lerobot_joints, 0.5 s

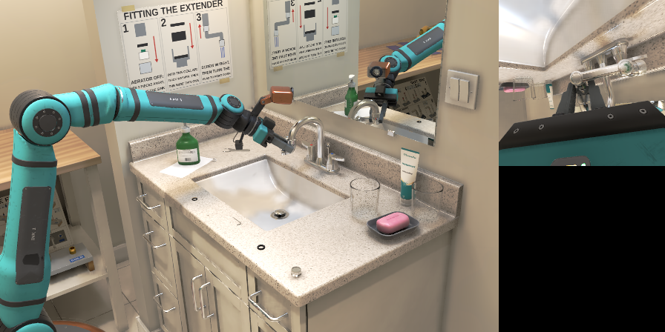R joints -47 12 95 -53 36 69, 715 558 106, 80 18 -57, -22 98 0, 23. Base. Camera 927 -971 733, -20 89 -41, 98 19 -6
{"j1.pos": -47.5, "j2.pos": 11.6, "j3.pos": 95.3, "j4.pos": -53.1, "j5.pos": 36.1, "j6.pos": 68.9, "grip.pos": 21, "forward.pos": 0.0, "left.pos": 0.0, "turn_left.pos": 0.0}

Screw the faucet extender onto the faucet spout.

{"j1.pos": -41.3, "j2.pos": 9.1, "j3.pos": 98.6, "j4.pos": -14.7, "j5.pos": 17.9, "j6.pos": 17.6, "grip.pos": 0, "forward.pos": 0.0, "left.pos": -0.1, "turn_left.pos": 0.0}
